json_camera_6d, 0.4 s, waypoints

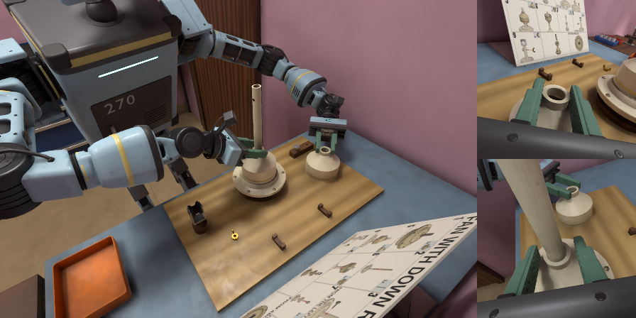R 52 -28 659, 82 4 57, 46 56 -69, 43. L 261 -30 726, -28 74 -61, -95 -14 27, 32. Base. Camera 575, -7 -75 -66
{"right": {"position": [0.052, -0.028, 0.659], "rotation": [0.353, -0.826, -0.440, 0.456, 0.563, -0.690], "gripper": 0.043}, "left": {"position": [0.261, -0.030, 0.726], "rotation": [-0.113, -0.658, -0.745, -0.953, -0.141, 0.268], "gripper": 0.032}, "base": [0.000, 0.000, 0.000]}

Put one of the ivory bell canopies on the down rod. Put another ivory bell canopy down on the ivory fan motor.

{"right": {"position": [0.049, -0.028, 0.656], "rotation": [0.352, -0.826, -0.439, 0.455, 0.561, -0.691], "gripper": 0.050}, "left": {"position": [0.261, -0.033, 0.723], "rotation": [-0.113, -0.657, -0.745, -0.953, -0.140, 0.268], "gripper": 0.000}, "base": [0.000, 0.000, 0.000]}
